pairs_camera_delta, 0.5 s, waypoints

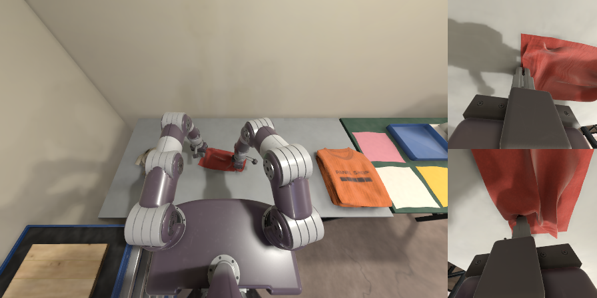R 92 115 958, 0 54 84, 20 -82 53, 0. L -143 39 1006, 11 54 83, 97 12 -21, 4. Base. Head 0 57. Camera 1686, 0 -54 -84

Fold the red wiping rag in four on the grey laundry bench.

R: position x=+0 y=+0 z=+0 | L: position x=+2 y=+3 z=+2 rotation rx=-0.1 ry=+0.0 rz=+0.0 grip=-4
